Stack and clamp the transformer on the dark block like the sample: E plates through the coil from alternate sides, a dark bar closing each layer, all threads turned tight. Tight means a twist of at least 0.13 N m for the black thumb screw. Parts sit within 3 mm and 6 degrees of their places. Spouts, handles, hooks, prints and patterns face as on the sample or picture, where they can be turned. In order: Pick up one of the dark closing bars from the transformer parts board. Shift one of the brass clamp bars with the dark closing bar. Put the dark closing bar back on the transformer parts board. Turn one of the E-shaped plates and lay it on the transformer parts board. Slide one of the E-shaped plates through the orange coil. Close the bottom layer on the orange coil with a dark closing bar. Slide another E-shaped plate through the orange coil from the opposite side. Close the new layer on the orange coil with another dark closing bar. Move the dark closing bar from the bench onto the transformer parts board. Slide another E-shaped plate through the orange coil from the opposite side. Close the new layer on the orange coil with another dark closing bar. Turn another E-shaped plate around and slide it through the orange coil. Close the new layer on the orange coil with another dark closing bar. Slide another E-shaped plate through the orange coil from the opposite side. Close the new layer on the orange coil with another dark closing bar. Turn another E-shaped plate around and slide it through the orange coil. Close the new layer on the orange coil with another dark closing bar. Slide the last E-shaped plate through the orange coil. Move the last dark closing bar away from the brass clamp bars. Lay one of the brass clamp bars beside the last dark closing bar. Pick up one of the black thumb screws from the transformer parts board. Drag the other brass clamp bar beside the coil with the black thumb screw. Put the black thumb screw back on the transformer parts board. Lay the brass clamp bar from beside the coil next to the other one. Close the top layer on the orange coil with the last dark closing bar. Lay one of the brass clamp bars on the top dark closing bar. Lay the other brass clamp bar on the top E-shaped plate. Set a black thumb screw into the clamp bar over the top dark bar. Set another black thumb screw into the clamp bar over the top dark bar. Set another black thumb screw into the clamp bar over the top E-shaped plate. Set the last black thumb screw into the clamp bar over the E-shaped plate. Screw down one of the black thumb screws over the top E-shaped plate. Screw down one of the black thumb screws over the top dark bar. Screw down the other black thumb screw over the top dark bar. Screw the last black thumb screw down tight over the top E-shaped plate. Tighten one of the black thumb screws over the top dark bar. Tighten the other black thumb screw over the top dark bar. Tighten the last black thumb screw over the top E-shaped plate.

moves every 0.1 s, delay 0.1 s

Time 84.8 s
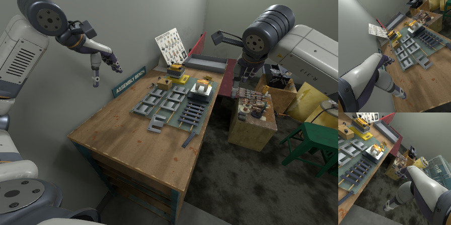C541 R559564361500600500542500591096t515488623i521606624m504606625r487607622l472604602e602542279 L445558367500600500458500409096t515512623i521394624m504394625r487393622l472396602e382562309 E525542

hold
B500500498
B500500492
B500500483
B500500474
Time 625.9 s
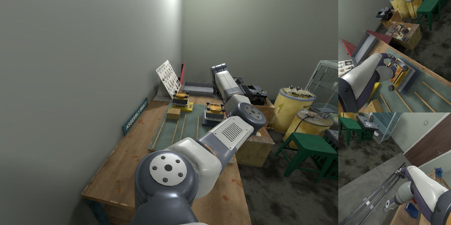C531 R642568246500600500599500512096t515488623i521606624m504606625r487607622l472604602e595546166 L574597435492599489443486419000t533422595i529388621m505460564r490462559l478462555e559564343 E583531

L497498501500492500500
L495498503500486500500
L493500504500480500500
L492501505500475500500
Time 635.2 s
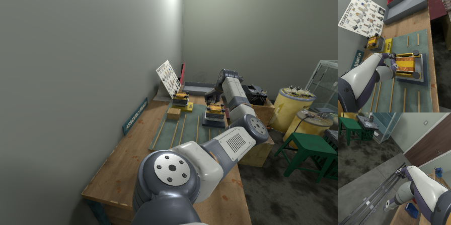C531 R642568246500600500599500512096t515488623i521606624m504606625r487607622l472604602e595546166 L566602435505599487535486408000t533422595i529391621m505460564r490462559l478462555e562572339 E583531

L492503514
L500502516i500496499
L510499514i502496499
L518497508i503495499
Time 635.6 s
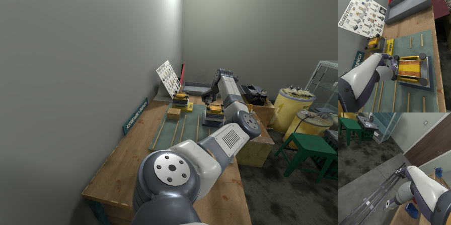C531 R642568246500600500599500512096t515488623i521606624m504606625r487607622l472604602e595546167 L564602440505599487536486408000t533422595i525394622m505460564r490462559l478462555e558571344 E583531

L523495498i504495498
L520494489e510495491
L512495483i503502501
L500498483i502503501
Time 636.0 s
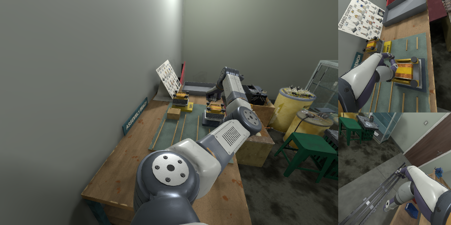C531 R642568246500600500599500512096t515488623i521606624m504606625r487607622l472604602e595546166 L570601439505599487536486408000t533422595i529386619m505460564r490462559l478462555e558568344 E583531

L489503488i500504502
L484505495
L483506503
L485504510i499501500
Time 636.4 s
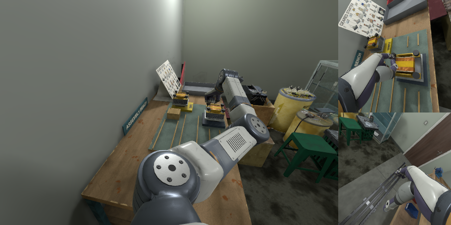C531 R642568246500600500599500512096t515488623i521606624m504606625r487607622l472604602e595546166 L566602435505599487535486408000t533422595i530391622m505460564r490462559l478462555e562571339 E583531

L491503515i499498499
L501501517i499496499
L511499514i501495498
L518496508i503495498
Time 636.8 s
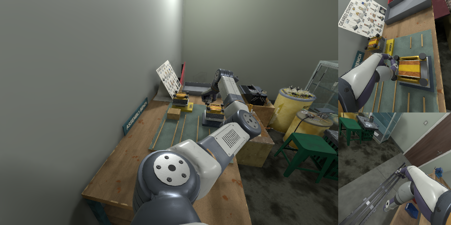C531 R642568246500600500599500512096t515488623i521606624m504606625r487607622l472604602e595546166 L564602440505599487536486408000t533422595i525393623m505460564r490462559l478462555e558570344 E583531

L522495498i503496498
L521494489i504500500
L512497483i504503501
L501499482i503503501
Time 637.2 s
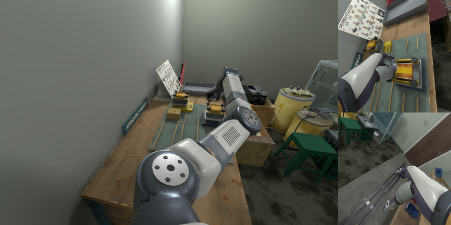C531 R642568246500600500599500512096t515488623i521606624m504606625r487607622l472604602e595546166 L571601439505599487536486408000t533422595i528386619m505460564r490462559l478462555e558568344 E583531

L489502488i501504501
L485504494i499503502
L489503498
hold
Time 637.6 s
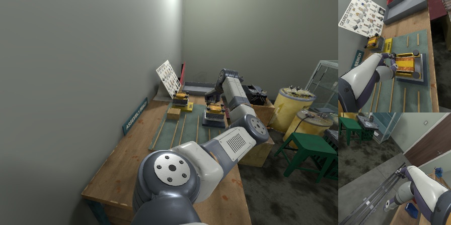C531 R642568246500600500599500512096t515488623i521606624m504606625r487607622l472604602e595546166 L567602434505599487536486408000t533422595i529389621m505460564r490462559l478462555e562572339 E583531

L500500500
hold
L499501501
L493502506
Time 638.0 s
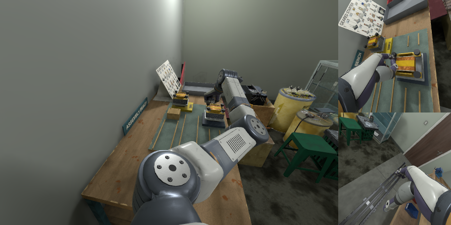C531 R642568246500600500599500512096t515488623i521606624m504606625r487607622l472604602e595546166 L566602434505599487535486408000t533422595i529390622m505460564r490462559l478462555e562572339 E583531

L489504511
L492503515
L501501516i500498499
L511498514
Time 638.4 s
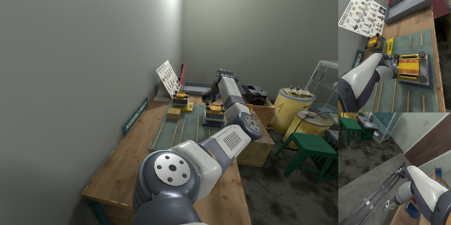C531 R642568246500600500599500512096t515488623i521606624m504606625r487607622l472604602e595546167 L563603439505599487536486408000t533422595i526397624m505460564r490462559l478462555e559572342 E583531

L518497509i504493497
L522496501i506489496
L522495494i510486495e509495491
L518495488i513489496e515500484
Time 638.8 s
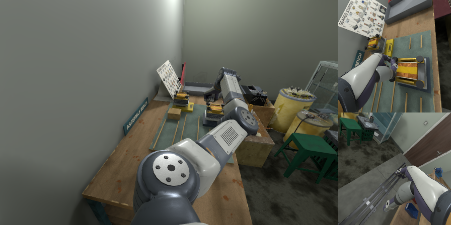C531 R642568246500600500599500512096t515488623i521606624m504606625r487607622l472604602e596546166 L568602440505599485539485409000t533422595i516399623m505460564r490462559l478462555e557569346 E583531

L511497486i517489496
L501500489502505500500i519489496
L487504496i508495498
L481506503i498502502
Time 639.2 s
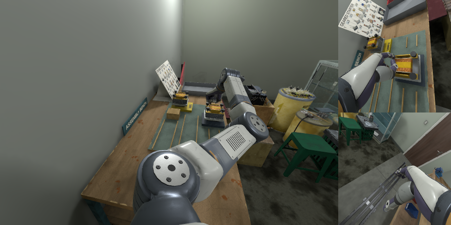C531 R642568246500600500599500512096t515488623i521606624m504606625r487607622l472604602e594546167 L568601435505599487536486408000t533422595i533385619m505460564r490462559l478462555e561570340 E583531

L482505510i495501501
L488505516i492500501
L499503519i495496499
L508501516i497493498
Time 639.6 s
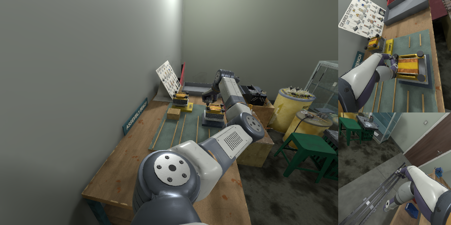C531 R642568246500600500599500512096t515488623i521606624m504606625r487607622l472604602e595546167 L564602439505599487534487407000t533422595i528403625m505460564r490462559l478462555e560572342 E583531

L514500512i500487497
L512500508i503483496
Li506480495
Li509476494
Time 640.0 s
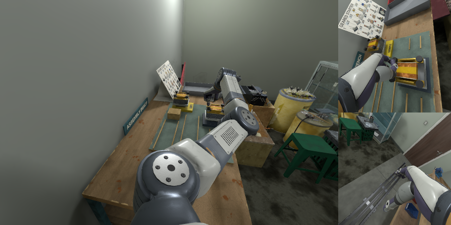C531 R642568246500600500599500512096t515488623i521606624m504606625r487607622l472604602e596546167 L567602441504599486537486408000t533422595i518409626m505460564r490462559l478462555e557568346 E583531

Li511475493
L504500503i513473492
L500500492i515472490
L496500483i516472489
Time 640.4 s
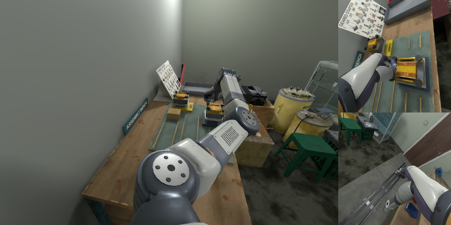C531 R642568246500600500599500512096t515488623i521606624m504606625r487607622l472604602e596546167 L567602440505599486537485408000t533422595i519404625m505460564r490462559l478462555e557569346 E583531

L497498485i514475489
L499493493i514479488
L499488499i512485490
L500486501i510487491
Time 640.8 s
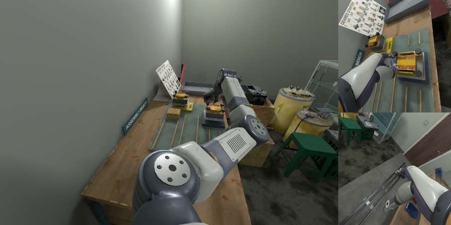C531 R642568246500600500599500512096t515488623i521606624m504606625r487607622l472604602e595546167 L565601434505599486536485408000t533422595i532384619m505460564r490462559l478462555e562572339 E583531

L500490501i499501501
Li491513509
Li490514509
L500500500i494510505
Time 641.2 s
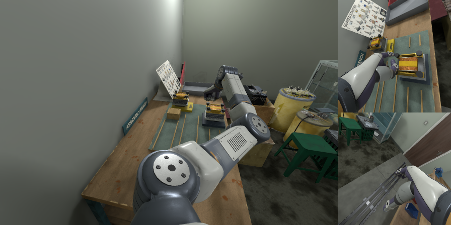C531 R642568246500600500599500512096t515488623i521606624m504606625r487607622l472604602e595546166 L565597434505599487535486407000t533422595i533381617m505460564r490462559l478462555e562570339 E583531

Li497506502e502496498
Le506486496
Le509477494
Le509472494
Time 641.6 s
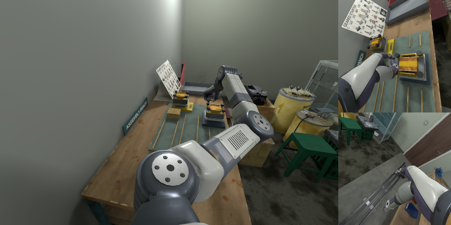C531 R642568246500600500599500512096t515488623i521606624m504606625r487607622l472604602e595546166 L565598434505599487535486407000t533422595i529390621m505460564r490462559l478462555e563568338 E583531

Le507472494
Re500500500 Le505471495
Le503471495
Le501480497
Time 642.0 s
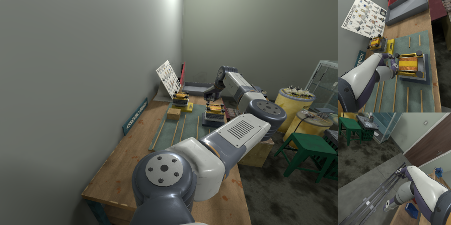C531 R642568246500600500599500512096t515488623i521606624m504606625r487607622l472604602e595546166 L565598434505599487535486407000t533422595i529390621m505460564r490462559l478462555e566556335 E583531

hold
hold
hold
L500500494
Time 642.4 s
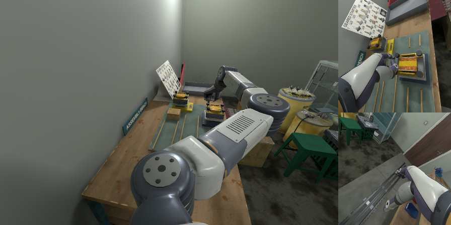C531 R642569246500600500599500512096t515488623i521606624m504606625r487607622l472604602e595546166 L565598434505599487535486407000t533422595i529390621m505460564r490462559l478462555e566551335 E583531

L499500486
L499502481
L499506480e512500480
L499509486e508500487
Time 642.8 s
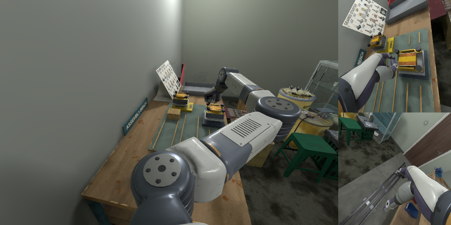C531 R642568246500600500599500512096t515488623i521606624m504606625r487607622l472604602e595546166 L565598428505599487535486407000t533422595i529390621m505460564r490462559l478462555e570552330 E583531

L499509494
L499507499
L500505500
hold
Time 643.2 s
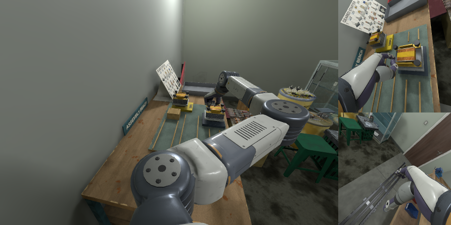C531 R642568246500600500599500512096t515488623i521606624m504606625r487607622l472604602e595546166 L564601425505599487535486407000t533422595i529390621m505460564r490462559l478462555e572552326 E583531

hold
hold
hold
L505498493
L509497485
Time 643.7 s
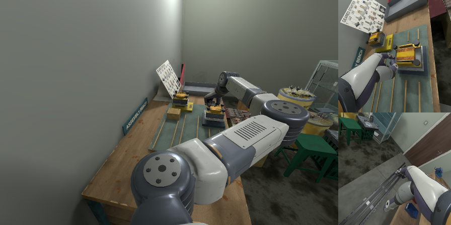C531 R642568246500600500599500512096t515488623i521606624m504606625r487607622l472604602e595546166 L565601426505599487535486407000t533422595i529390621m505460564r490462559l478462555e572552326 E583531

L508497481
L500499482
L490502488
L484505494
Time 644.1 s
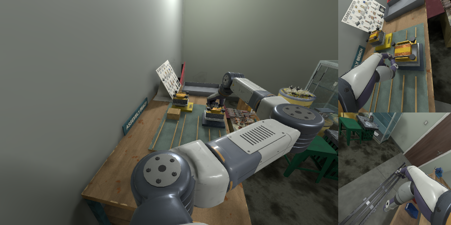C531 R642568246500600500599500512096t515488623i521606624m504606625r487607622l472604602e595546167 L567600419505599487535487407000t533422595i529390621m505460564r490462559l478462555e575552320 E583531

L482506502
L485505509e495499512
L491503515i500499500e493498514
L500502517i501495499
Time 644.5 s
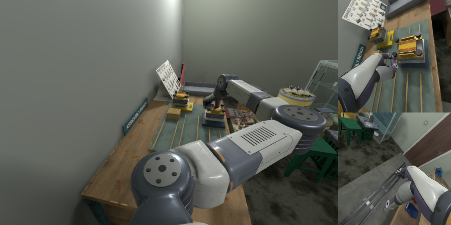C531 R642568246500600500599500512096t515488623i521606624m504606625r487607622l472604602e595546167 L560602419505599487535486407000t533422595i528394622m505460564r490462559l478462555e575552320 E583531

L510499514i502496499
L518497508i503495498
L522495499
L520494490i504502501
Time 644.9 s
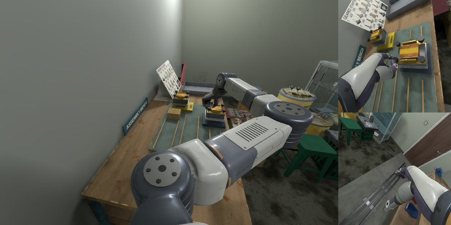C531 R642568246500600500599500512096t515488623i521606624m504606625r487607622l472604602e596546166 L562602424505599487536486408000t533422595i526386620m505460564r490462559l478462555e573552324 E583531

L511495484i503503501
L500498483i501504502
L490502488i499503501
L485505494i498502501
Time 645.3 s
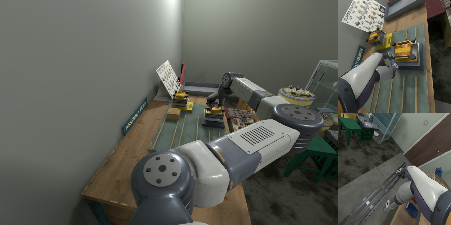C531 R642568246500600500599500512096t515488623i521606624m504606625r487607622l472604602e595546167 L566600419505599487535487407000t533422595i531388620m505460564r490462559l478462555e575552320 E583531

L483506502e498496505
L485505509
L491503514
L499502517
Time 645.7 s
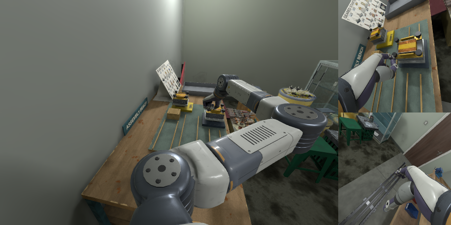C531 R642568246500600500599500512096t515488623i521606624m504606625r487607622l472604602e595546167 L560602419505599487535486407000t533422595i528394623m505460564r490462559l478462555e575551320 E583531

L510499515
L518497509i503496498
L522495499i503498499
L520494490i503502500
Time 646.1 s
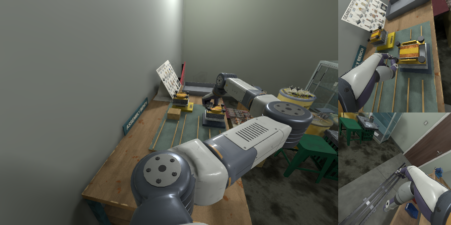C531 R642568246500600500599500512096t515488623i521606624m504606625r487607622l472604602e596546166 L562602424505599487536486408000t533422595i526387620m505460564r490462559l478462555e573553325 E583531

L511495483i503503501
L501498482i502503501
L491502488i500502501
L484505495i498502501
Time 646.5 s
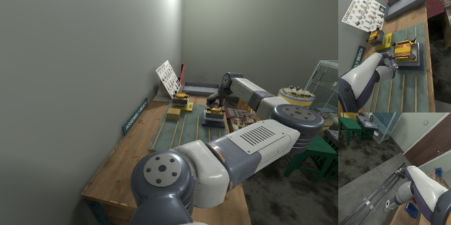C531 R642568246500600500599500512096t515488623i521606624m504606625r487607622l472604602e595546167 L567601419505599487535487407000t533422595i531388620m505460564r490462559l478462555e575552320 E583531

L482506503e498497504
L485505509e495496511
L491503514
L499501517
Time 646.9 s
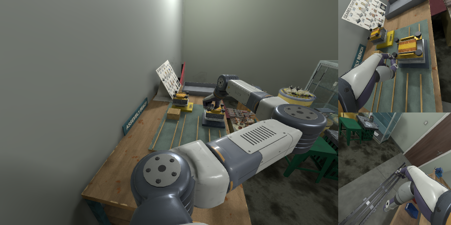C531 R642568246500600500599500512096t515488623i521606624m504606625r487607622l472604602e595546167 L560603419505599487535486407000t533422595i528395623m505460564r490462559l478462555e575552320 E583531

L510499515i502496499
L518497509i503495499
L522495499i503497499
L520494489i504501500
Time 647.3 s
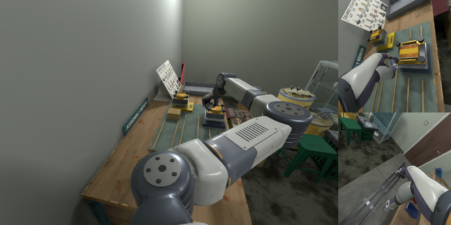C531 R642568246500600500599500512096t515488623i521606624m504606625r487607622l472604602e596546166 L562602424505599487536486408000t533422595i527386620m505460564r490462559l478462555e573552325 E583531

L511496483i503502501
L500498483i501504501
L490502489i499503501
L484504495i498503501
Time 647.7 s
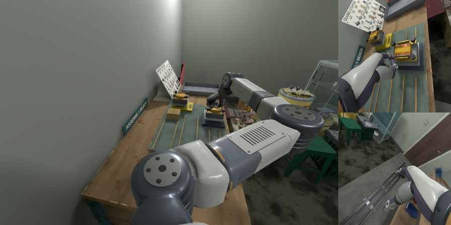C531 R642568246500600500599500512096t515488623i521606624m504606625r487607622l472604602e595546167 L566601419505599487535487407000t533422595i531387620m505460564r490462559l478462555e575552320 E583531

L483506502
L485505509e495497511
L491503514
L500501517
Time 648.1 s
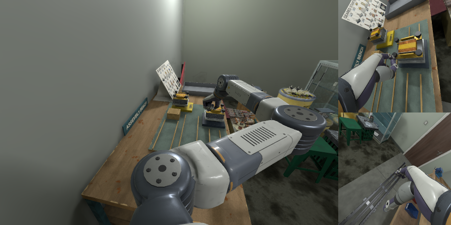C531 R642568246500600500599500512096t515488623i521606624m504606625r487607622l472604602e595546167 L560603419505599487535486407000t533422595i528395623m505460564r490462559l478462555e575552320 E583531

L510499514i501495498
L517498509i503495498
L516498504i503497499
L509498500i503501500
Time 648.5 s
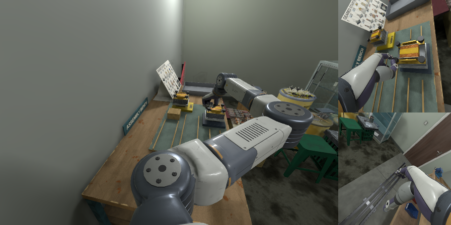C531 R642568246500600500599500512096t515488623i521606624m504606625r487607622l472604602e596546166 L562602424505599487536486408000t533422595i526387620m505460564r490462559l478462555e573553325 E583531

Li503503501
Li502504501
hold
hold
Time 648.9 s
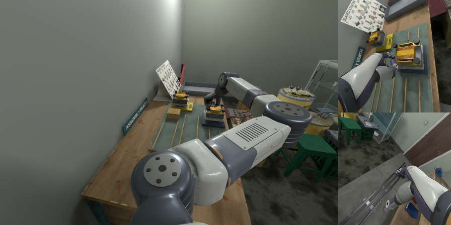C531 R642568246500600500599500512096t515488623i521606624m504606625r487607622l472604602e595546166 L564602424505599487535486407000t533422595i531387620m505460564r490462559l478462555e573553325 E583531

L507498495i499503501
L512496489i499503502
L508496484i498503502
L499499484
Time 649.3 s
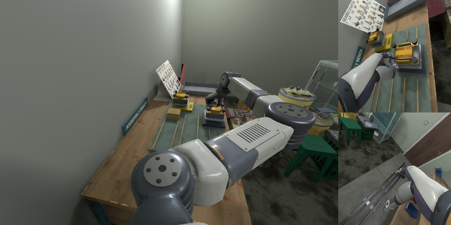C531 R642568246500600500599500512096t515488623i521606624m504606625r487607622l472604602e595546166 L567601422505599487535486407000t533422595i530390621m505460564r490462559l478462555e574553323 E583531

L490502488i499500500
L484504494e502497495
L482505503e498495503
L485505509e495500512
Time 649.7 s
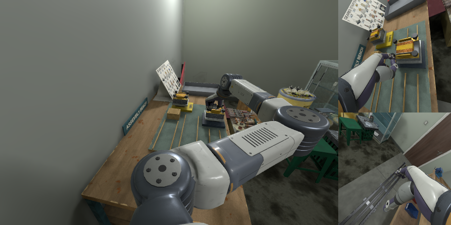C531 R642568246500600500599500512096t515488623i521606624m504606625r487607622l472604602e595546166 L563602417505599487535486407000t533422595i529391622m505460564r490462559l478462555e576552318 E583531

L492504514e493502516
L500502517i500496498
L510499514
L518497508i503495498
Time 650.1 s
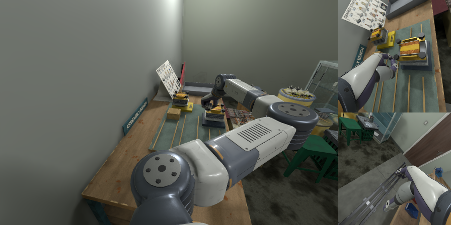C531 R642568246500600500599500512096t515488623i521606624m504606625r487607622l472604602e595546167 L560603422505599487536486408000t533422595i526393623m505460564r490462559l478462555e574552324 E583531

L522495499
L520494490i504501500
L511495484i503503501
L500498483i501504502
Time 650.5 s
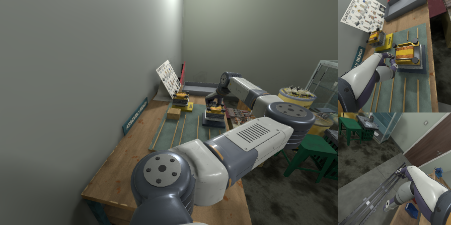C531 R642568246500600500599500512096t515488623i521606624m504606625r487607622l472604602e595546166 L566601422505599487535486408000t533422595i529386619m505460564r490462559l478462555e574552323 E583531

L490502488i499503502
L484505494
L482506502e498496505
L485505509
